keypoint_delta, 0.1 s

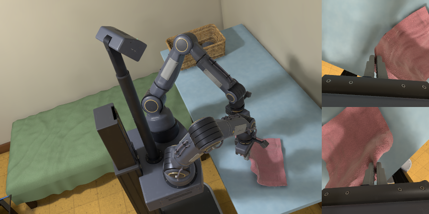R 107 1273 930, 0 100 2, -56 2 -83, 5. L 102 1276 1116, 0 100 -1, 64 -1 -77, 4. Base. Camera 2201, -15 68 71, 98 22 0

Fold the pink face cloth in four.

R499472512496500493502499500 L486471519495499506499499497
